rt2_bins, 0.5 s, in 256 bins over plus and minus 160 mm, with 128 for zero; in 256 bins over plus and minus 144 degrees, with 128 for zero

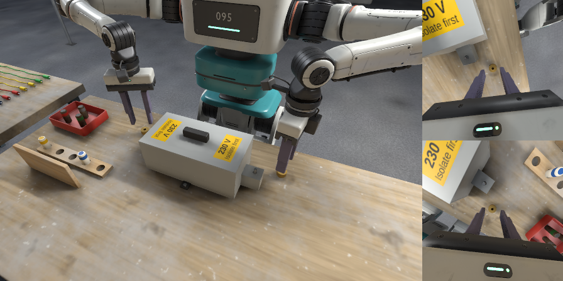R 378 -182 62, 1 0 -100, 48 -88 0, 44. L 359 275 62, 0 0 -100, -99 13 0, 44. Base. Camera 807 294 521, -65 -34 -68, -45 89 -2

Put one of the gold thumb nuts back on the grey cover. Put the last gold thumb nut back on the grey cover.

0 128 129 101 128 128 127 167 128 127 101 128 128 127 168 128 128 128
